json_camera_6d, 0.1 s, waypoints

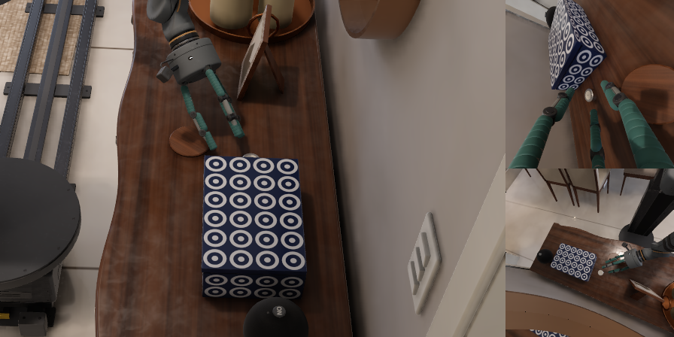R -49 -69 1727, 43 90 -4, -90 43 6, 64. Camera 2050, 8 -68 -73
{"arm": {"position": [-0.049, -0.069, 1.727], "rotation": [-0.074, -0.005, -0.997, -0.900, 0.431, 0.065], "gripper": 0.064}}

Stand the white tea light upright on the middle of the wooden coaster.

{"arm": {"position": [-0.025, -0.059, 1.723], "rotation": [-0.030, 0.002, -1.000, -0.872, 0.489, 0.027], "gripper": 0.064}}
